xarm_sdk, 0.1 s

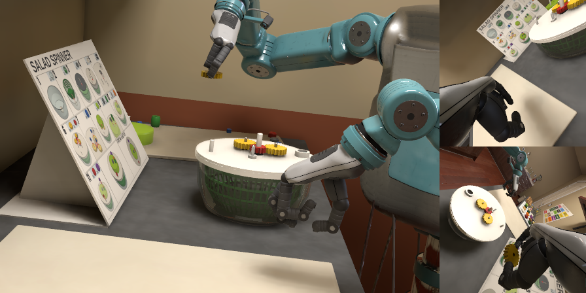R 396 -382 227, 21 -21 -95, 69 72 -1, 21, tips 17 22 106, 17 71 107, 6 45 62. L 571 46 86, 0 0 -100, -57 82 0, 10, tips 18 -29 107, 18 -65 108, 7 -44 74. Base. Camera 1218 541 402, -67 -70 -25, -74 66 11
right.set_servo_cartesian([395.8, -381.8, 227.2, -179.5, 17.3, 136.3])
right.set_gripper_position(183)
right.move_thumb(17.1, 22.3, 106.1)
right.move_index(17.1, 70.8, 107.4)
right.move_middle(6.5, 45.2, 62.4)
left.set_servo_cartesian([571.3, 46.4, 86.5, -179.9, 0.1, -145.2])
left.set_gripper_position(87)
left.move_thumb(17.8, -29.4, 106.6)
left.move_index(17.5, -65.0, 107.8)
left.move_middle(6.6, -43.6, 73.8)
base.move(0.0, 0.0, 0.0)

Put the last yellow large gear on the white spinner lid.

right.set_servo_cartesian([407.7, -339.2, 231.2, -180.2, 17.2, 144.8])
right.set_gripper_position(49)
right.move_thumb(17.0, 27.2, 105.3)
right.move_index(17.8, 65.1, 106.0)
right.move_middle(6.5, 45.2, 62.3)
left.move_thumb(17.8, -29.5, 106.6)
left.move_index(17.6, -64.9, 107.7)
left.move_middle(6.6, -43.7, 74.0)
base.move(0.1, 0.1, 0.0)
